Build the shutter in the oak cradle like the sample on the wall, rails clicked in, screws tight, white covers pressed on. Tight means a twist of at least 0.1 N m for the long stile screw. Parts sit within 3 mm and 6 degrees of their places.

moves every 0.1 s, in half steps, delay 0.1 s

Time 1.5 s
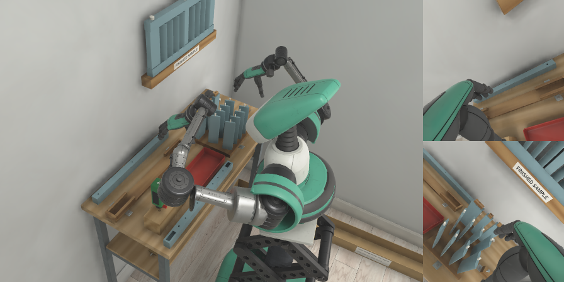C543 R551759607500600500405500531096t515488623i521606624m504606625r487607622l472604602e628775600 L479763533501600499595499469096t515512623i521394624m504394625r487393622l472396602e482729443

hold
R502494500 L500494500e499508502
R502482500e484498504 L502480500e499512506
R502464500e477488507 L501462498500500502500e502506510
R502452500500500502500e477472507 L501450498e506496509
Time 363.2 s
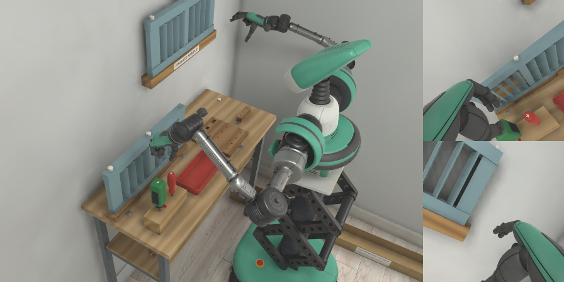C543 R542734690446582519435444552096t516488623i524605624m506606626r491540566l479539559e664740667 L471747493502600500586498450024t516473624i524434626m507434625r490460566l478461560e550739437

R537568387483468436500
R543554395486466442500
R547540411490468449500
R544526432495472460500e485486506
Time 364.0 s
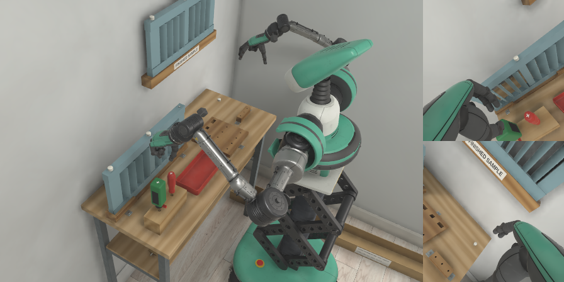C543 R558751659500600500403500526096t516488623i524605624m506606626r491540566l479539559e657738669 L471747493502600500586498450024t516473624i524434626m507434625r490460566l478461560e550739437

R499498502500500500500
hold
hold
hold
R500500500
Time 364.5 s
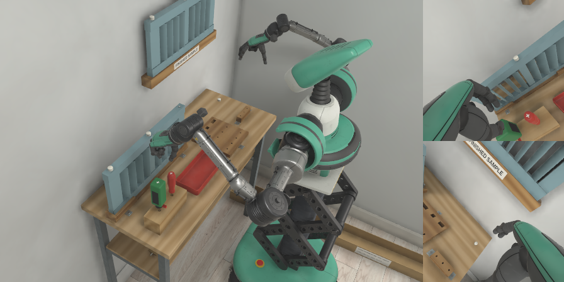C543 R558750659500600500403500526096t516488623i524605624m506606626r491540566l479539559e657738669 L471748493502600500586498450024t516473624i524434626m507434625r490460566l478461560e550739437

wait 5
R495512503t499509501i500490501m500495499
R485528508t499515501i500485501m500490499
R476544512t500515501i500485501m500488500
R469554518t500512500i500487500m500487500
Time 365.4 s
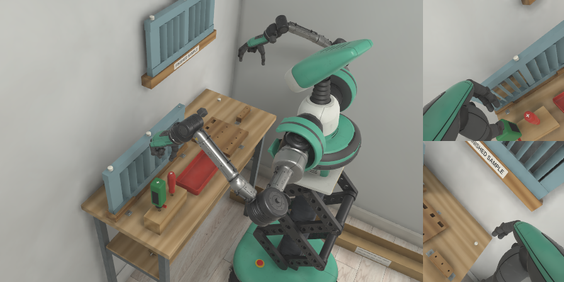C543 R556753660500600499403500526086t515497624i523595625m506601625r491540566l479539559e656739669 L471747493502600500586498450024t516473624i524434626m507434625r490460566l478461560e550739437

R466560520t500513500i500487500m500487500
R464562521t500513500i500488500m500488500
R463562519t500512500i500488500m500488500
R463564519t500510500i500490500m500488500
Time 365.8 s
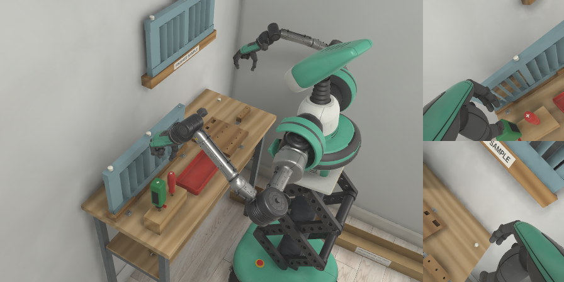C543 R549765664500600499403501526052t515514625i523578625m506584625r491540566l479539559e653742670 L471748493502600500586498450024t516473624i524434626m507434625r490460566l478461560e550739437

R462564521t500508500i500495500m500488500e479510505
R462564521t500503500i500497500m500495500
R464560521t500499500i501500500
R463562519t500504499i500497500m500499500
